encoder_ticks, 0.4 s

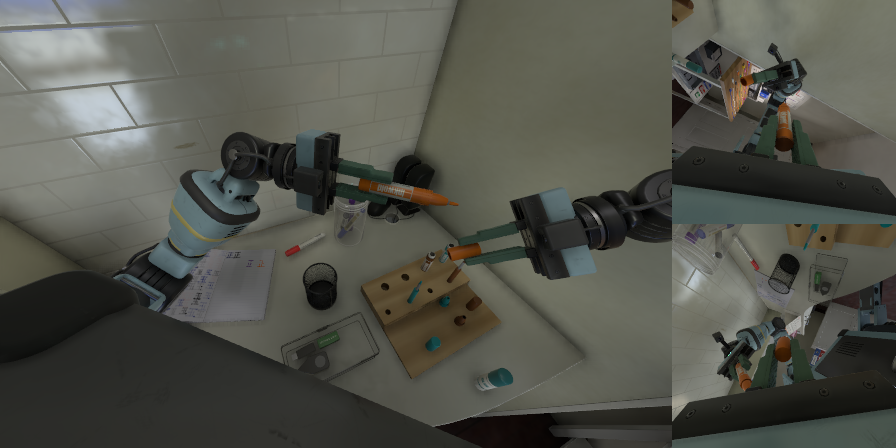R joints 116 54 -92 107 -32 58 -114, 437 -103 292, -26 85 -46, -65 -51 -57, 19. L joints 63 31 -24 118 -69 58 -113, 436 45 374, -2 -100 0, 26 -1 96, 19. Torso joints 416. Base. Head 19 48. Camera 184 25 571, 63 22 -74, 32 -95 0
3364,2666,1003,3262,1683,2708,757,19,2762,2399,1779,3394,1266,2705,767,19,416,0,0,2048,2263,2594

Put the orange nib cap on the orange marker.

3349,2720,1032,3323,1767,2606,870,0,2762,2399,1779,3394,1266,2705,766,0,416,0,0,2048,2261,2593
